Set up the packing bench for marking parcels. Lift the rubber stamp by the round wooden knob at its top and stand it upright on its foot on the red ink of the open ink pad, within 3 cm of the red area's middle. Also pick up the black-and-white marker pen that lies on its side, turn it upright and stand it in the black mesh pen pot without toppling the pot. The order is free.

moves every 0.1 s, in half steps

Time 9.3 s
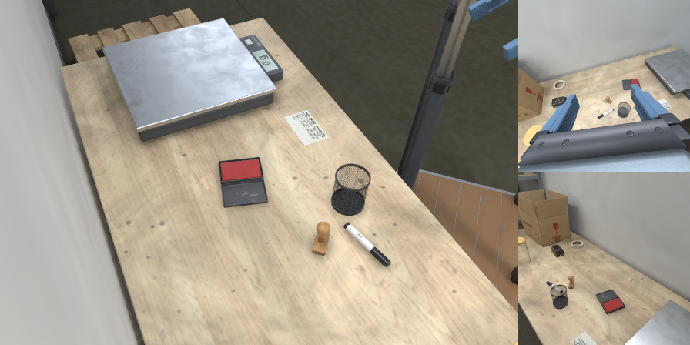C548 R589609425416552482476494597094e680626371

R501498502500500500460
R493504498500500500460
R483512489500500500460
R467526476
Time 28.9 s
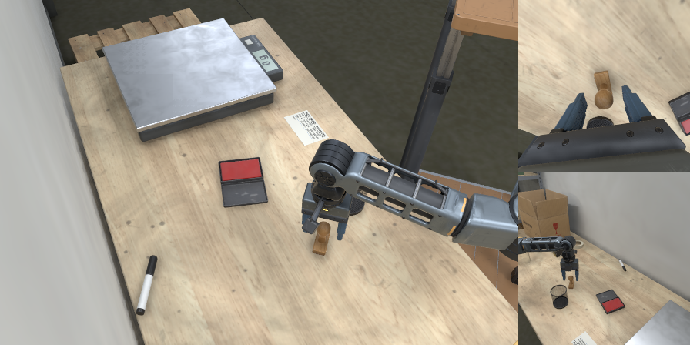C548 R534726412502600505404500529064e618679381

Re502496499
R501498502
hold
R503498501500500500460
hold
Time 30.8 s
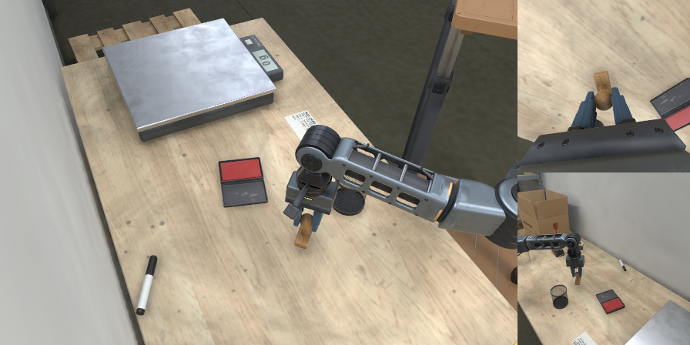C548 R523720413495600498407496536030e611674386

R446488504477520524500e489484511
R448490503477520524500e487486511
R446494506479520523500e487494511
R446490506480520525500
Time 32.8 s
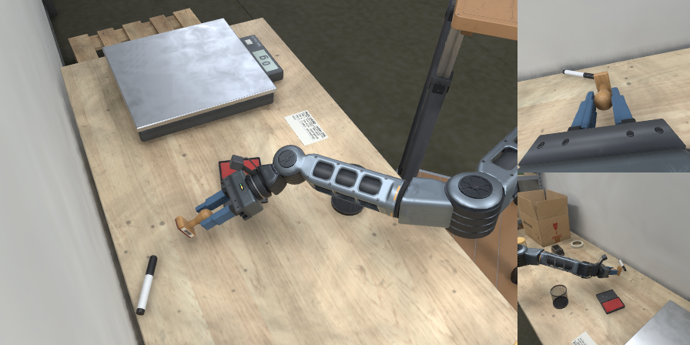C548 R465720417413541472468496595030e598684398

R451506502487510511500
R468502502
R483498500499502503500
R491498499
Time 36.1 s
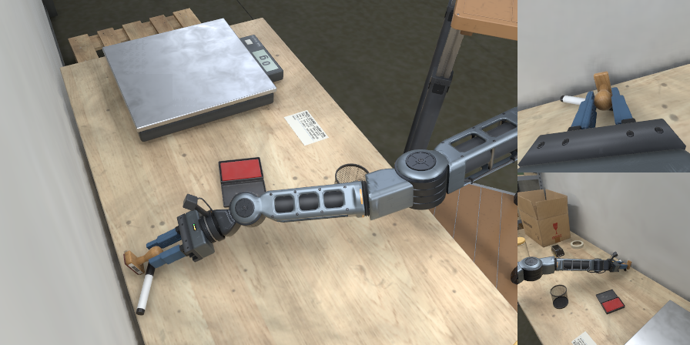C548 R441726397410534474472500596030e583691419

R522494500
R525494503
R529494502
R531494503e525494460
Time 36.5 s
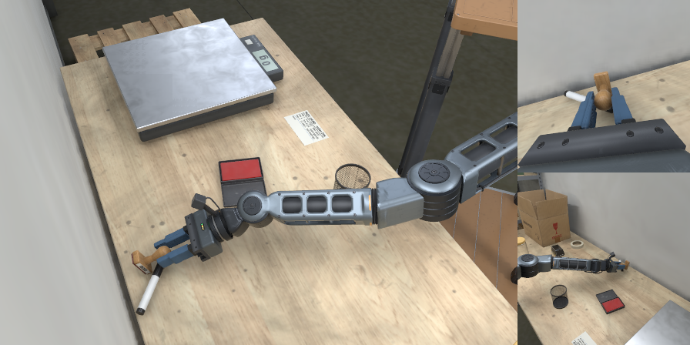C548 R445726398410534474473500596030e588691411

R532494500
R532494500
R532494498
R531494497
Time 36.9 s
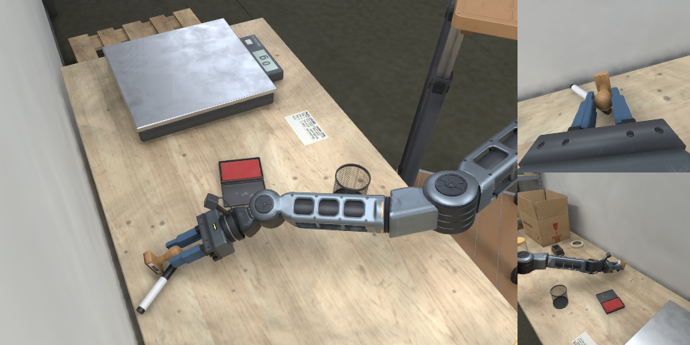C548 R452726397410534474473500596030e593690403

R533494496
R533496496
R530496495
R528496494501500502500
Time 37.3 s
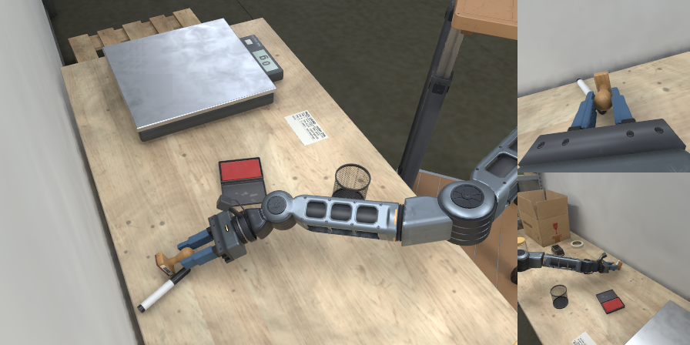C548 R457726396410534474473500596030e599690397

R524494495
R518496497
R514496497
R508496499
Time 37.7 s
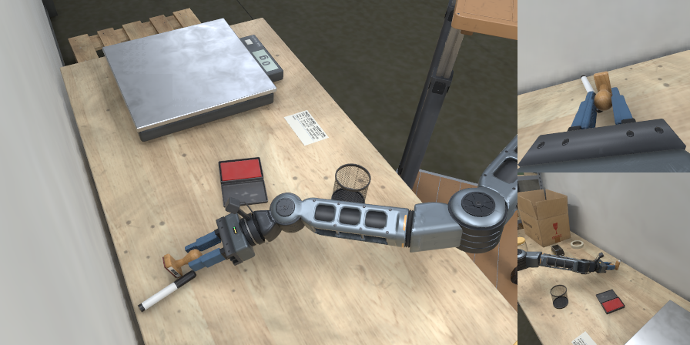C548 R462726395409534474473500596030e603691394

hold
hold
R503496501
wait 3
R502488506
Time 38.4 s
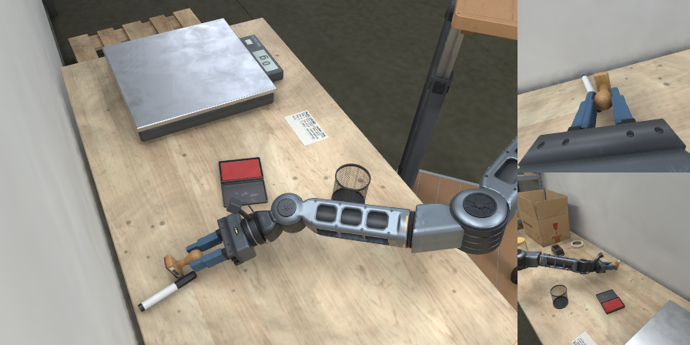C548 R462726395409534474473500596030e603691393

R501478514499500498500
R504466537500500496500
R508458559503502490500
R514462570505502479500
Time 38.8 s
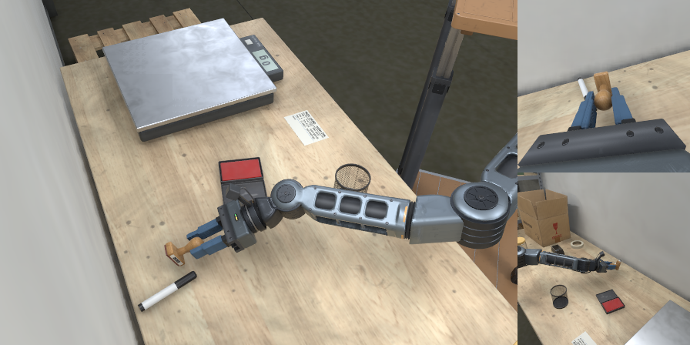C548 R463721402411537475473500596030e602685394

R519470570507504467500
R522480569508504460500
R525484563508504460500
R525486563508504460500
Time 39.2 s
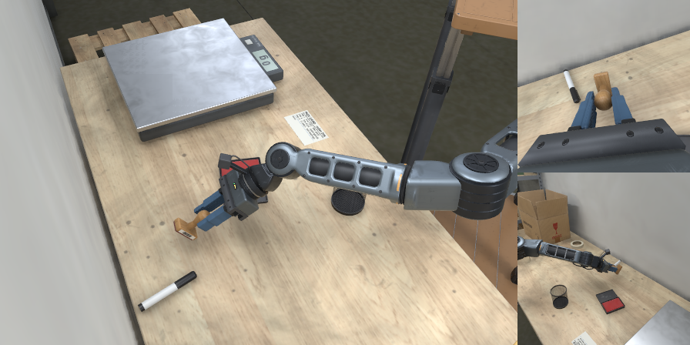C548 R466717414420556478475502597030e597669399

R525488563508504460500
R525488565508504460500e472468543
R527490565509504462500e470478544
R527490565509504462500e466484550
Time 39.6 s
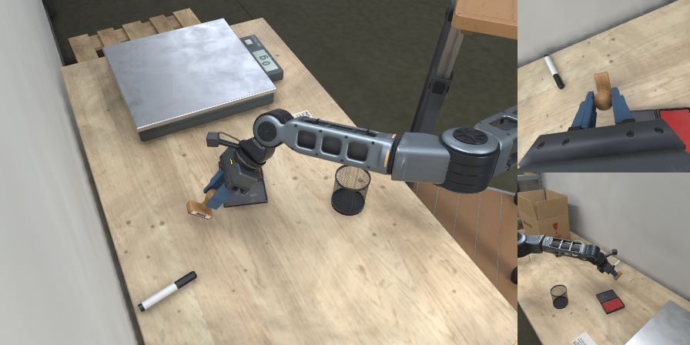C548 R472715428441579485478503598030e592662408

R526494563509506462500e465494552
R527492565507506463500e462498558
R527494565507504463500e461502565
R527496565506504461500e459504576
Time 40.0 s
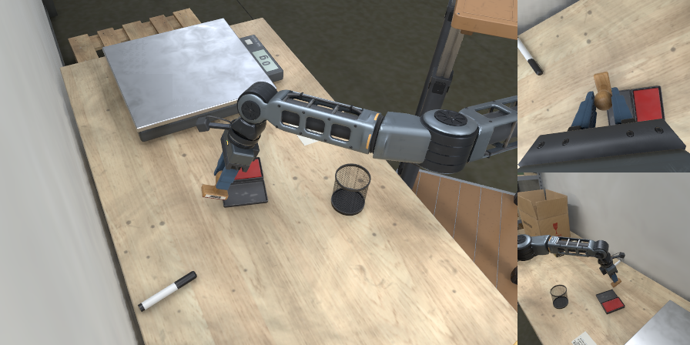C548 R477714441464593492483502598030e584662419

R526498563506504461500e458508585
R526498563507504463500
R529498564507502463500
R531504568508502465500
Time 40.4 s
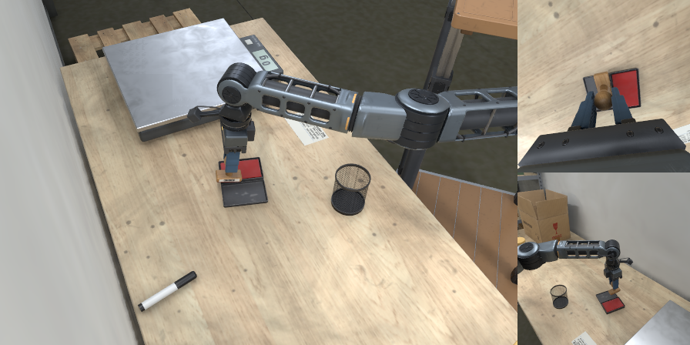C548 R481715453487599497485501599030e576664438

R528506571505504470500
R522506556504502481500
R517506538
R511502517499500498500
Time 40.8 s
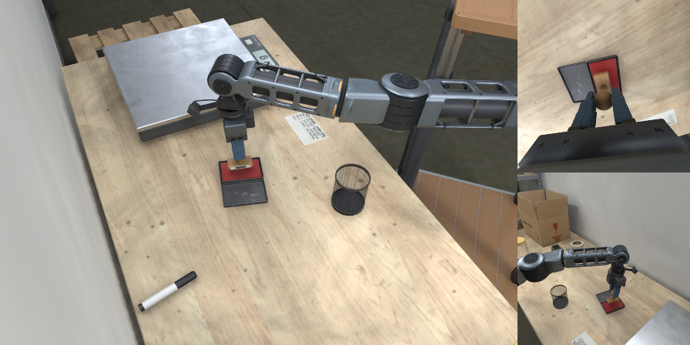C548 R486717466505600501487500599030e572667451

R504498511
hold
R503496501
hold
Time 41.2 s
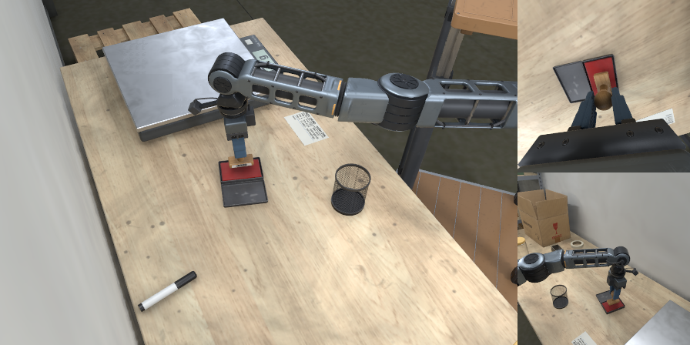C548 R487717467506600501487500599030e572667452

hold
R502500499
R501506497499500503500
R501514497
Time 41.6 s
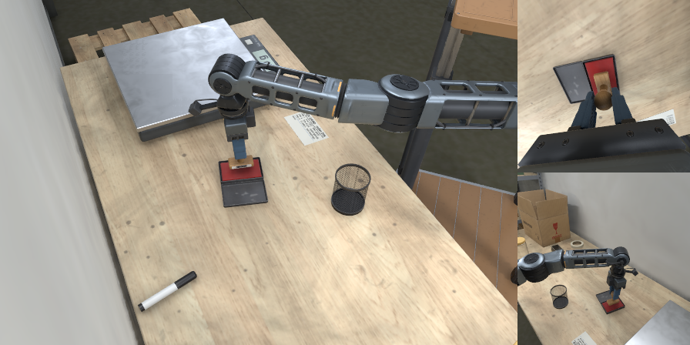C548 R487718467505600500487500599030e572668451

R502516499501498504500
R503512501
R503506501500500500525
hold
